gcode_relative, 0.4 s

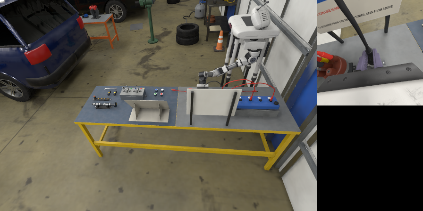R 738 -535 181, 79 1 -61, 0 -100 -1, 16. Base. Camera 2075 -694 1356, -70 -16 -69, -13 99 -10

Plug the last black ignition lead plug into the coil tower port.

G91 G1 X0.1 Y0.1 Z-15.7 A-0.1 B0.9 C0.0 S0.1
